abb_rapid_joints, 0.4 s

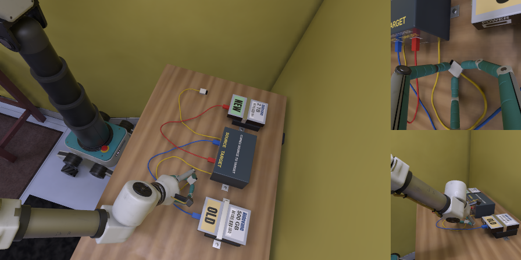R joints 60 47 -105 67 -43 26 -80, 623 -171 16, 30 54 -79, -38 -69 -62, 25, tips 0 -19 199, 17 8 199, -17 8 199. Torso joints 523. Camera 661 -392 781, -10 47 -87, 93 35 8
MoveAbsJ [60.4,46.5,-104.7,66.8,-43.5,26.2,-79.6], vmax, fine, tool0;
g_MoveTo 24.9;
Set_thumb [0.0,-18.5,198.9];
Set_index [17.4,7.6,199.3];
Set_middle [-17.4,7.7,199.3];
Set_torso [522.9];

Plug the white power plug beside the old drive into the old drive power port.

MoveAbsJ [60.0,49.9,-102.9,71.4,-43.1,23.5,-78.6], vmax, fine, tool0;
g_MoveTo 23.6;
Set_thumb [0.0,-17.6,199.6];
Set_index [14.4,9.8,200.0];
Set_middle [-15.7,9.9,199.9];
